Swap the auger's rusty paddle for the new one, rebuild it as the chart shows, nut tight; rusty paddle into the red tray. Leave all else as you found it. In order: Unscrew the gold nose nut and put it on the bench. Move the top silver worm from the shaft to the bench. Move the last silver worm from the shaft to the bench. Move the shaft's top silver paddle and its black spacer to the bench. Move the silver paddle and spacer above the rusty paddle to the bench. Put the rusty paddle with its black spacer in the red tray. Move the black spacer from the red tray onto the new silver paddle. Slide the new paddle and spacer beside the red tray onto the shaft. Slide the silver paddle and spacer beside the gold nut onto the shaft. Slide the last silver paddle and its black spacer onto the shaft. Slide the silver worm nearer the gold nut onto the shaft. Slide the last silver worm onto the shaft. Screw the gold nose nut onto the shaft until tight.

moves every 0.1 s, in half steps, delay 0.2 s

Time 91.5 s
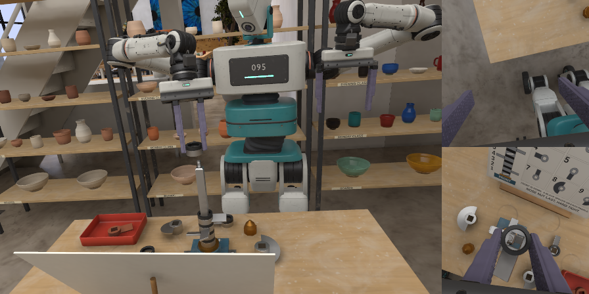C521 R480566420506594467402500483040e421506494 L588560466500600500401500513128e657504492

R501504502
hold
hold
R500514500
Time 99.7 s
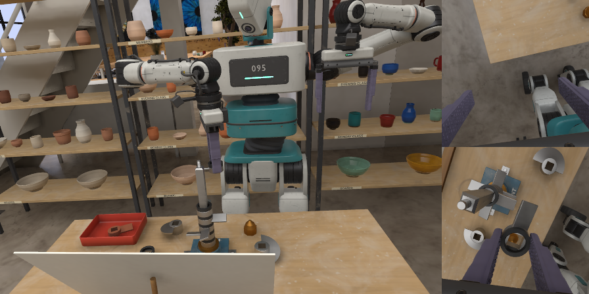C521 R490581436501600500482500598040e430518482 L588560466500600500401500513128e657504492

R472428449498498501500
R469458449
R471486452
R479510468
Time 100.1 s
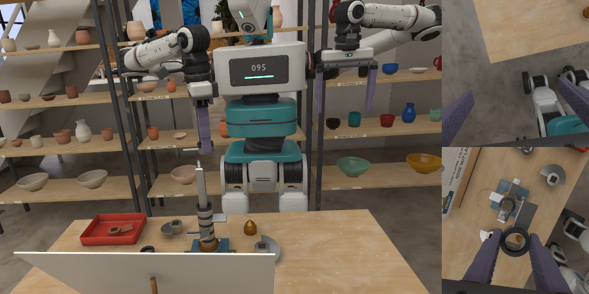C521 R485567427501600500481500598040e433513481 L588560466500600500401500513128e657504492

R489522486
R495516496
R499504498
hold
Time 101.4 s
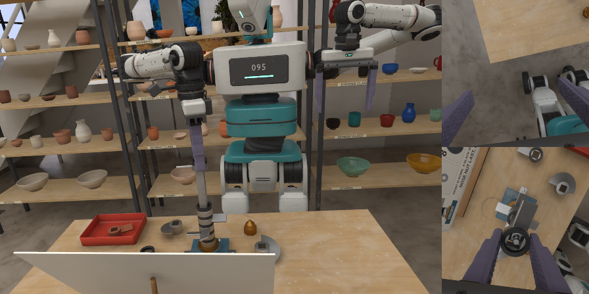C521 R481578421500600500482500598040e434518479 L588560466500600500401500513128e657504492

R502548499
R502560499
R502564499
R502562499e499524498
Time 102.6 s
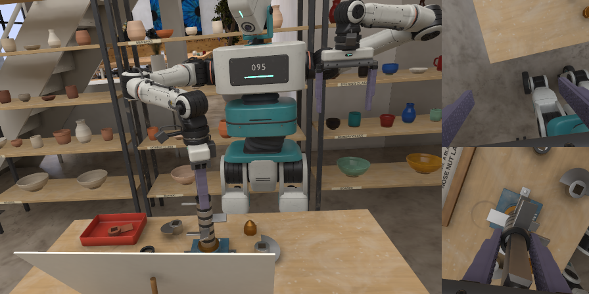C521 R481604421500600500482500598040e433530478 L588560466500600500401500513128e657504492

hold
hold
hold
hold
hold
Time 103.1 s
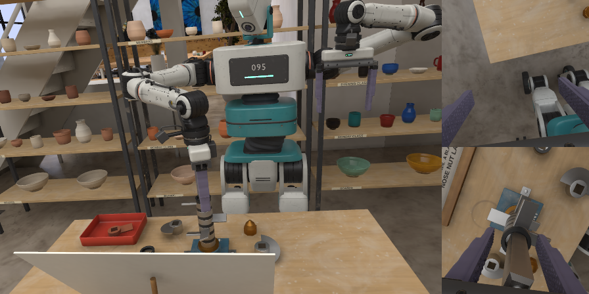C521 R481604421500600500482500598065e433530478 L588560466500600500401500513128e657504492

R493496500
R485488498
R469478495500496500500
R452470494500492500500
R441476496500484500500
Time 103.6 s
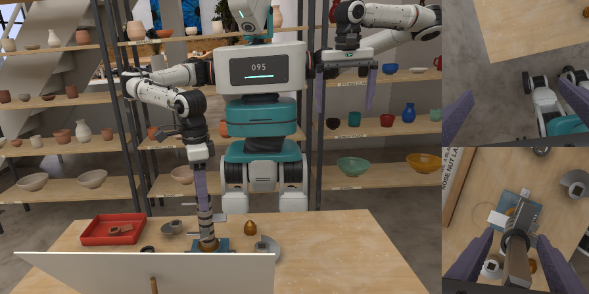C521 R479602420500600500481500598065e431529479 L588560466500600500401500513128e657504492

R442492497500472500500
R442518497500458500500
R442544493500444500500
R440564494500438500500e483520510
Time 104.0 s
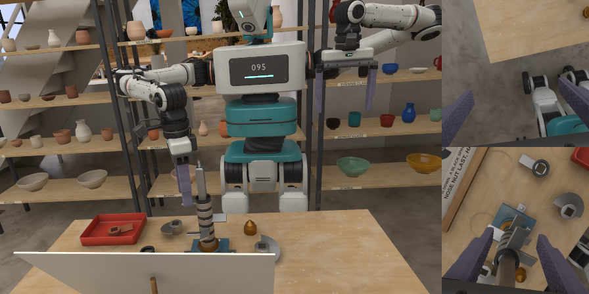C521 R468598420500600500469500595065e427528483 L588560466500600500401500513128e657504492

R440572497500438500500e485524514
R438574502498438501500
R438576509498440501500
R439572511498446501500
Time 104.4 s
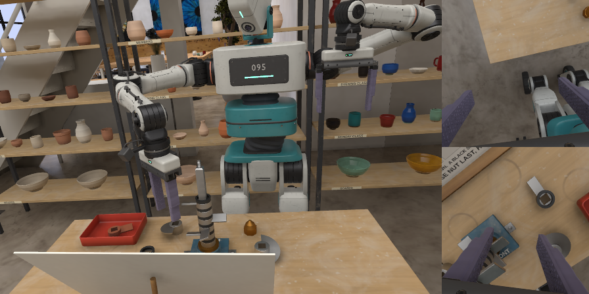C521 R455611418501600500431500572065e423533486 L588560466500600500401500513128e657504492

R444568508500454500500
R452560506500466500500
R464546506498482501500
R474528504498492501500
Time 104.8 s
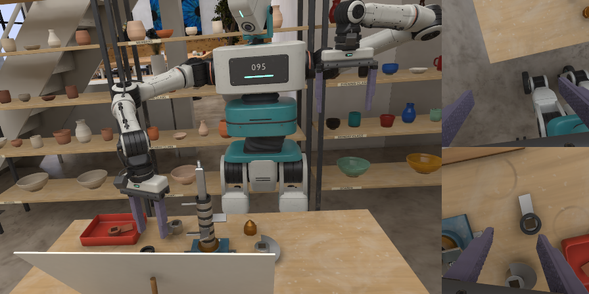C521 R442627420500600500408500538065e420541490 L588560466500600500401500513128e657503492

R489512502
hold
hold
hold
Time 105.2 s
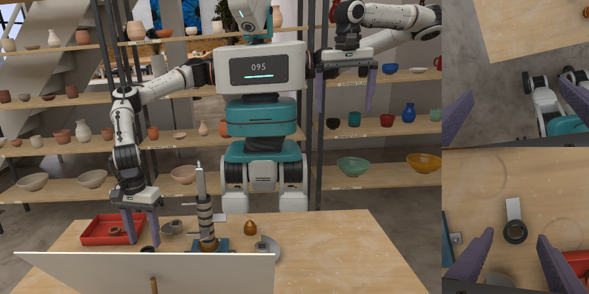C521 R436634421500600500404500530065e419544491 L588560466500600500401500513128e657503492

R500514500
R500530500
R500542500
R500544500e510516494
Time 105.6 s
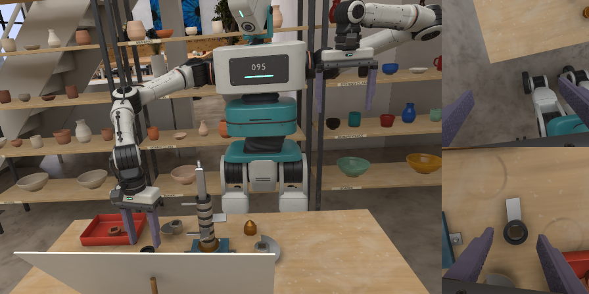C521 R436636421500600500405500530065e420546491 L588560466500600500401500513128e657503492

R500536500e509512492
R500524500
R500514500
hold
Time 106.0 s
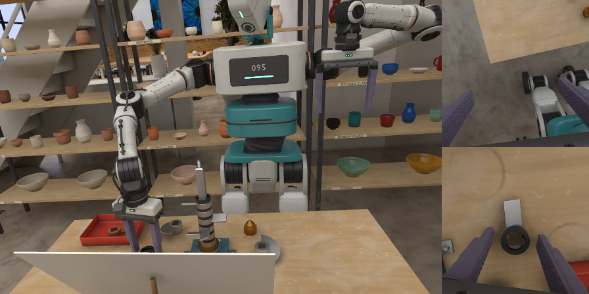C521 R436644421500600500405500530065e422549489 L588560466500600500401500513128e657504492

hold
R500498500500500500464
hold
hold
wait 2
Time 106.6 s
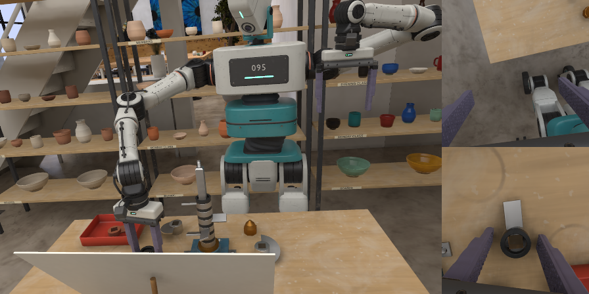C521 R436645421500600500405500530065e422549489 L588560466500600500401500513128e657504492

hold
hold
hold
hold
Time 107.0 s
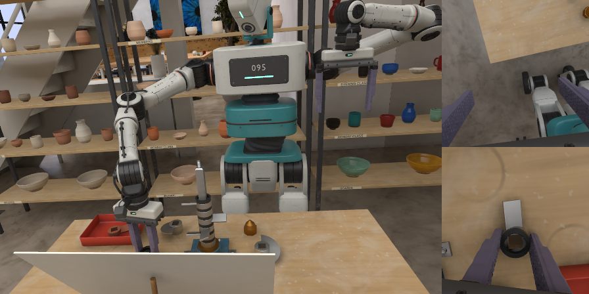C521 R436645421500600500405500530040e422549489 L588560466500600500401500513128e657504492

hold
R500486500
R500470500
R506444499
R513424499
R523410496
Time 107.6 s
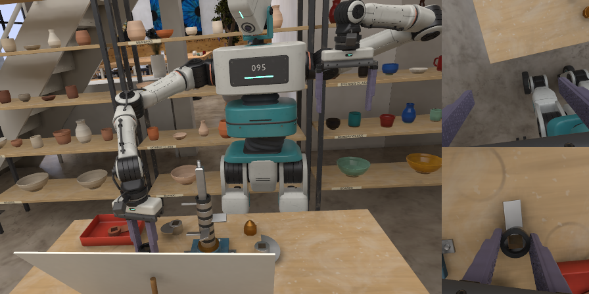C521 R436641421500600500405500530040e421548490 L588560466500600500401500513128e657504492

R535408496e497454495
R542408496
R545408497
R545408497
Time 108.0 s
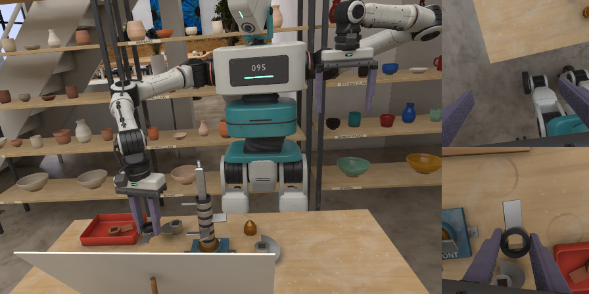C521 R443619420500600500405500530040e419537490 L588560466500600500401500513128e657504492

R544408495
R545408494
R546408496e520458483
R544408495e523454484
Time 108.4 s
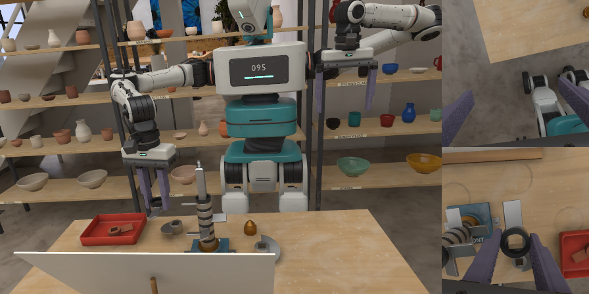C521 R453599419500600500405500530040e421529488 L588560466500600500401500513128e657504492

R544408495e526456485
R546410496e531460481
R549412496e534460482
R555428502e533464485
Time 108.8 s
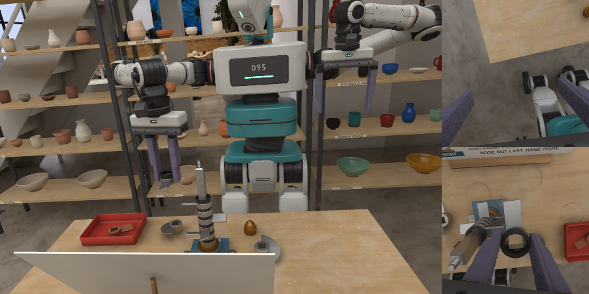C521 R463578418500600500405500530040e427519484 L588560466500600500401500513128e657504492

R560446506500498500500e533470485
R560472511
R556494511
R536512509
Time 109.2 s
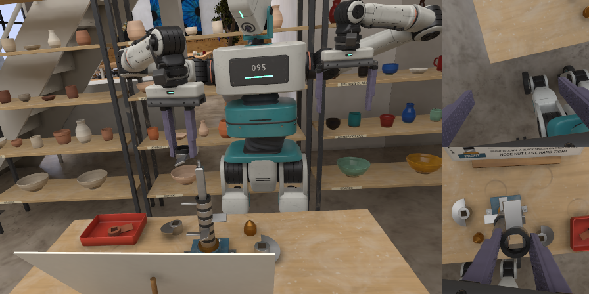C521 R476566419500600500404500529040e434513480 L588560466500600500401500513128e657504492

R516520504
R507516503
hold
R500498500
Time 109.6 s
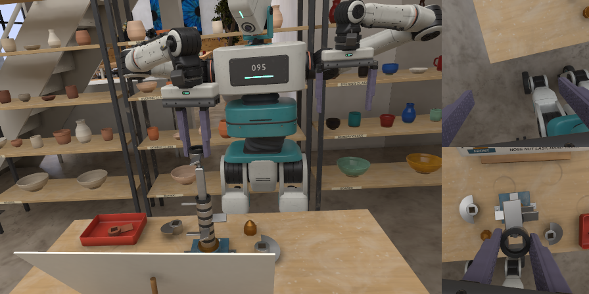C521 R481570421500600500404500529040e435515479 L588560466500600500401500513128e657504492

hold
R500500500
R499512498
R499526498
R500532500
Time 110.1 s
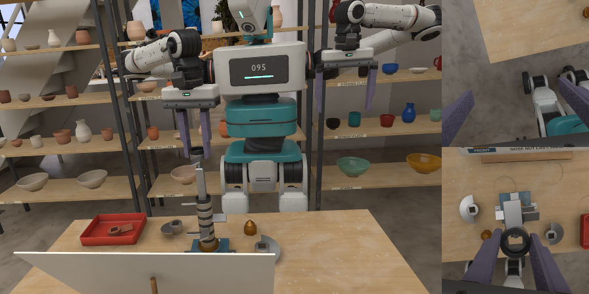C521 R481570421500600500404500529040e435515479 L588560466500600500401500513128e657504492

R500532500
R500530500
R498532501
R500536500e496512500
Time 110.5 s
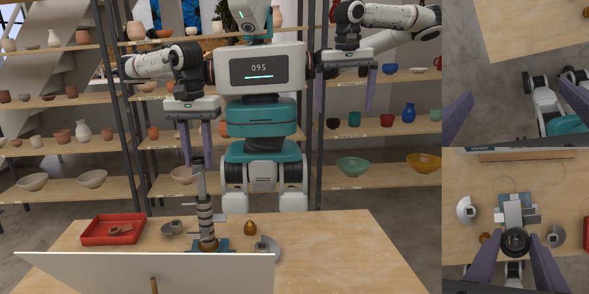C521 R481578421500600500404500529040e434519479 L588560466500600500401500513128e657504492

R500538500e497510499
R500548500
R500558500
R500552500
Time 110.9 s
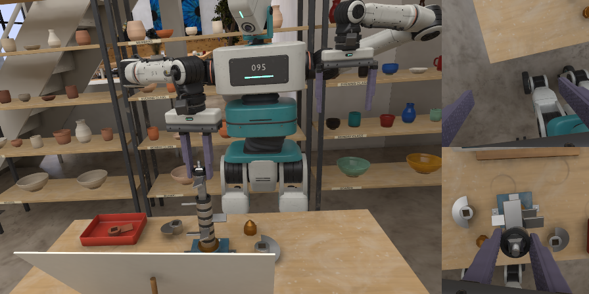C521 R481587421500600500404500529040e433522479 L588560466500600500401500513128e657504492

R500542500
R500530500
R500518500
R500508500
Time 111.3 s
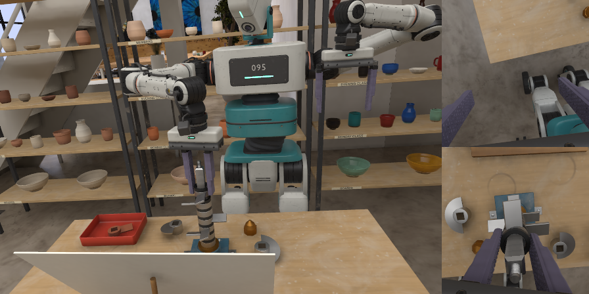C521 R481596421500600500404500529040e433527479 L588560466500600500401500513128e657504492

hold
hold
R500502500500500500525
hold
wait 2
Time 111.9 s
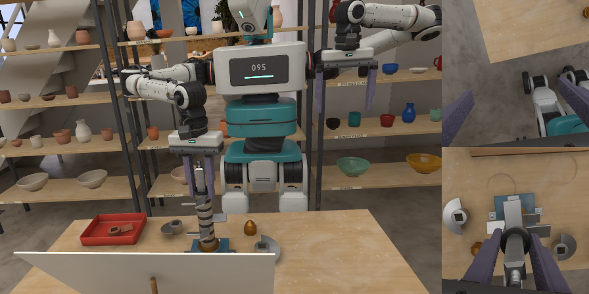C521 R481598421500600500404500529040e433528479 L588560466500600500401500513128e657504492

hold
hold
R504498507
R507498519
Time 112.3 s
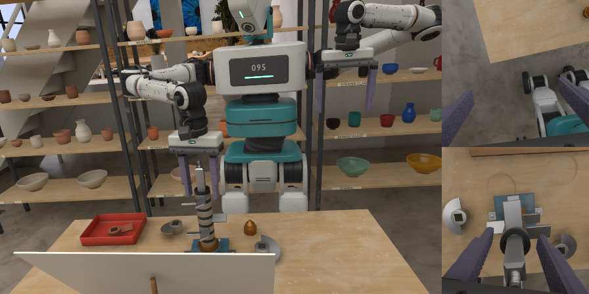C521 R481598421500600500404500529065e433528479 L588560466500600500401500513128e657504492

R512498532500502500500
R521502543500506500500e487490510
R533506539500514500500e500494500
R541512522500520500500e516504488
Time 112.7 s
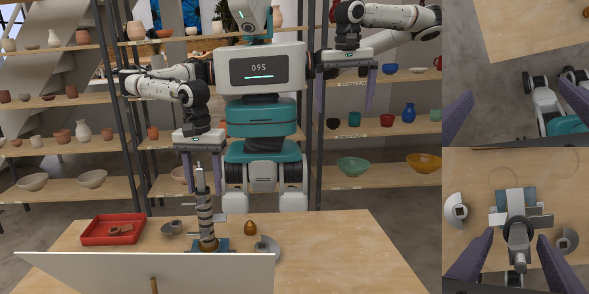C521 R484598427500600500405500531065e430527480 L588560466500600500401500513128e657504492

R551520504502526499500e532508479
R561528489502530499500
R565540480500532500500
R564556475500532500500
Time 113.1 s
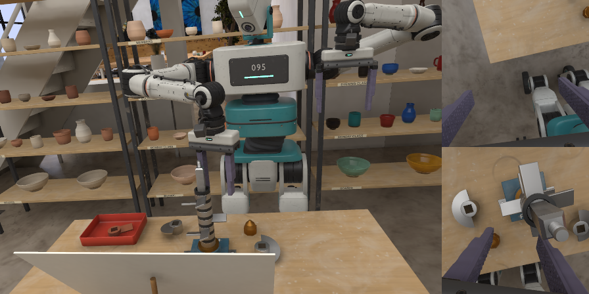C521 R495602429500600500413500549065e437529476 L588560466500600500401500513128e657504492

R559570474500530500500
R554576470500528500500
R550576467497524499500
R548572467497518499500e567538488
